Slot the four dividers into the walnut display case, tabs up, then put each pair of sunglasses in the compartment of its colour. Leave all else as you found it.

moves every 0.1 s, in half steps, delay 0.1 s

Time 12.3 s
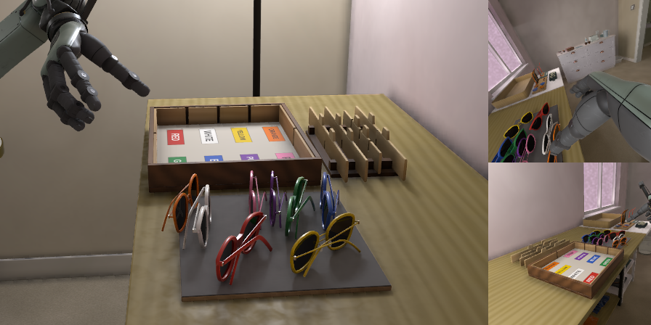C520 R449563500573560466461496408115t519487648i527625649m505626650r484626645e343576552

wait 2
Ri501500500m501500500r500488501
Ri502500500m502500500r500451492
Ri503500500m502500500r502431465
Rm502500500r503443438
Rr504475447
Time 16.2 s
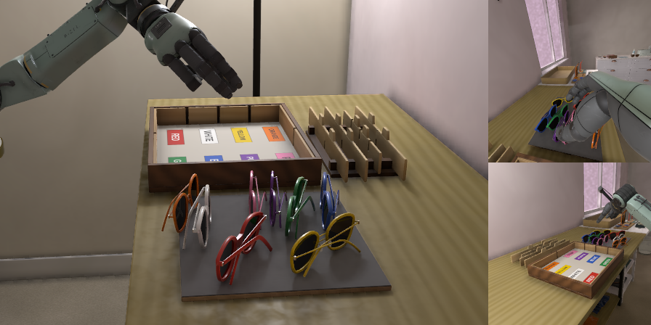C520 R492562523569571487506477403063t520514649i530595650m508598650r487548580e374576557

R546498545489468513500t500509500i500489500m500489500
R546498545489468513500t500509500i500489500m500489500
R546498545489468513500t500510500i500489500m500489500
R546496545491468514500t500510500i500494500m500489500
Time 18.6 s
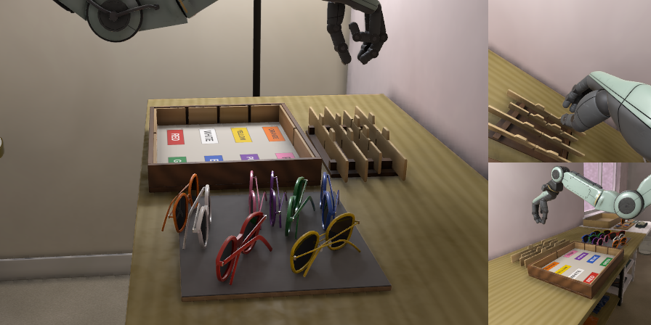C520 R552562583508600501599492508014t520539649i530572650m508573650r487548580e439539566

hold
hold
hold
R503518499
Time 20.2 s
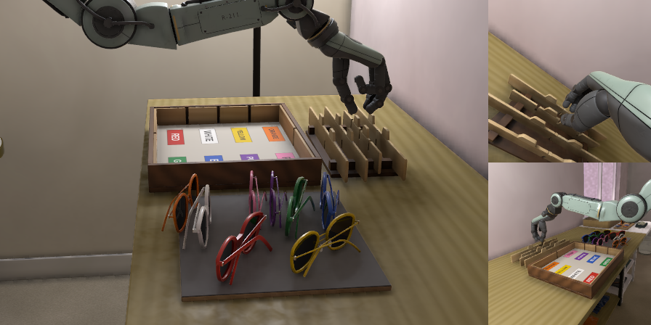C520 R557589585512599501599488510014t520539649i530572650m508573650r487548580e435543566

R499542497
R500540500
R500536500
R500526500
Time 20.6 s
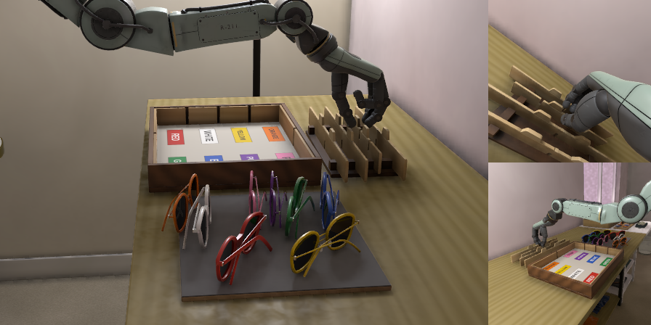C520 R556597584512599501599488510014t520539649i530572650m508573650r487548580e435543566

R500512500
hold
hold
Rt500503500i500498500m500499500
Rt500506500i500495500m500495500
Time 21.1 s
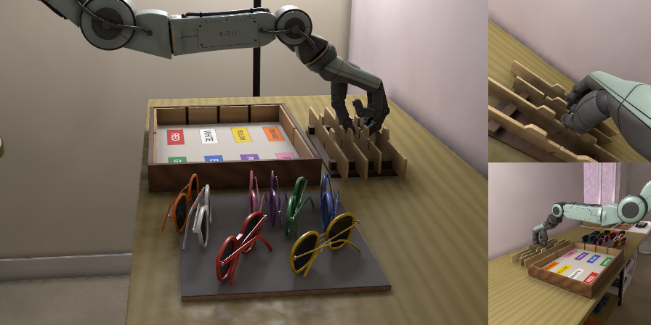C520 R556600584512599501599488510014t520540649i530572650m508573650r487548580e435543566

Rt500506500i500495500
Rt500506500i500494500m500495500
Rt500505500i500494500m500495500
Rt500502499i500498499m500499500
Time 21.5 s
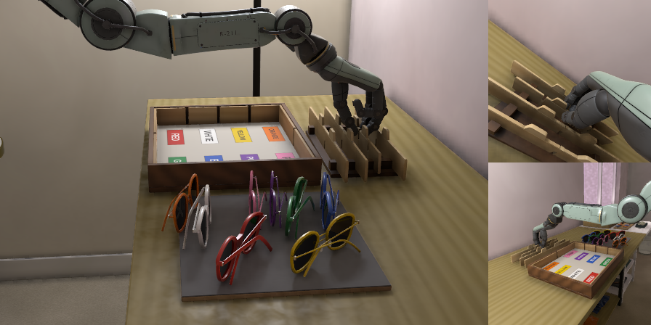C520 R556600584512599501599488510003t520545649i531567651m508567650r487548580e435543566

Rt500506498i499497499m500499499r500500499
Rt501510496i499496498m500498498r500500496
Rt501512496i499495498m500496498
R500488500r500500496
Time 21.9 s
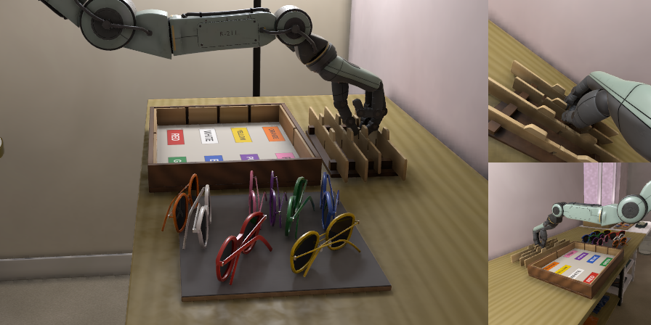C520 R556600584512599501599488510001t520547649i531567650m508567650r487549577e435543566

R500472500i499494498m499495498r500500497
R500452500r500500497
R500440500r500500497
R500434500m500495498r500501497
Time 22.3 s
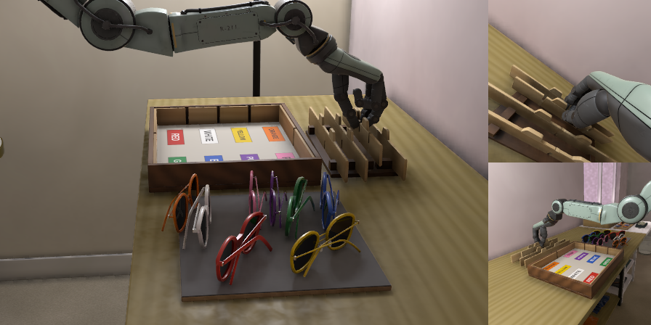C520 R556594584512599501599488510001t520547649i531566650m508567650r487549574e434543566

R500438500r500501497
R500452500
R500468500r500501497
R500486500
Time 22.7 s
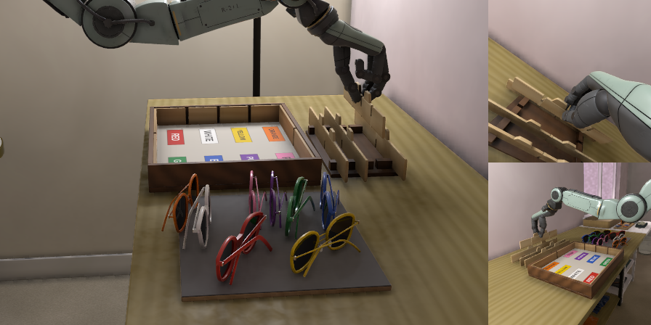C520 R556581584512599501599487510001t520547649i531566650m508567650r487550570e436542566

hold
Rr499502499
hold
R500498500
R500492500e500492500
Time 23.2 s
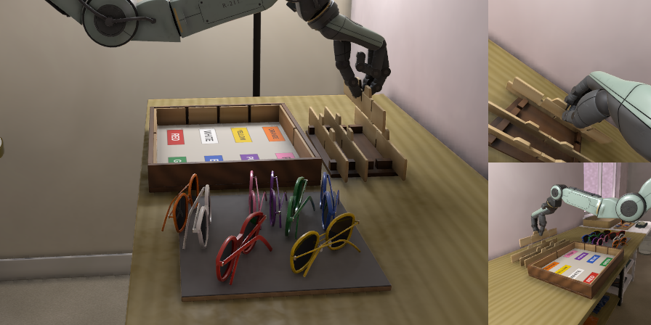C520 R556580584512599501599488510001t520547649i531566650m508567650r486552567e436542566

R500478500e500480500
R500464500e500466500
R498454499e500458500
R498448499e502456501
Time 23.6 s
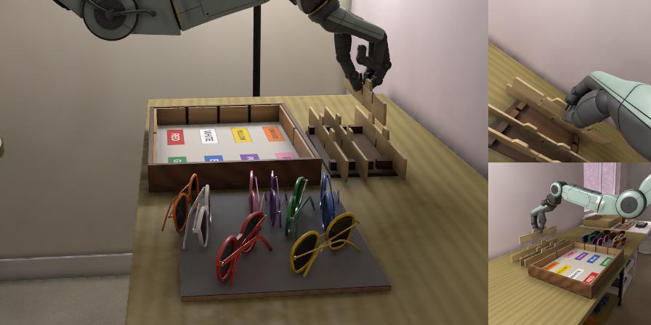C520 R556574584512599501599488510001t520547649i531566650m508567650r486552567e436535566

R500454500e502458501
R500460500e500460500
R500460500e500460500
R500460500e500460500
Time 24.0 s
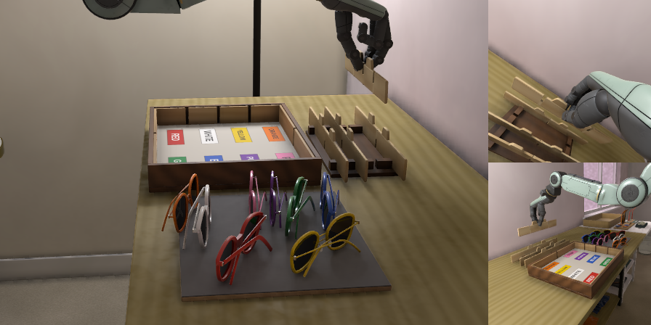C520 R556565584512599501599488510001t520547649i531566650m508567650r486552567e436528566

R500460500e500460500
R500460500e500460500
R500460500e500460500
R500462500e500460500
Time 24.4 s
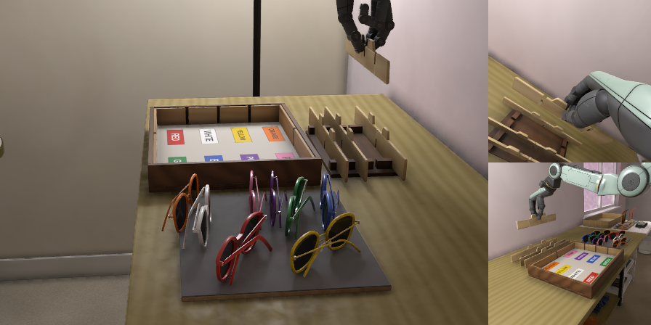C520 R556556584512599501599488510001t520547649i531566650m508567650r486552567e436519566

R500472500e497462501
R500486500e497476501
hold
hold
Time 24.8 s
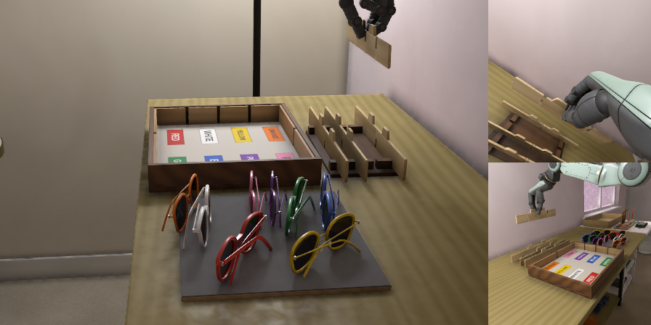C520 R556550584512599501599488510001t520547649i531566650m508567650r486552567e436512566

hold
hold
R489502501500494500500
R477506499500486500500
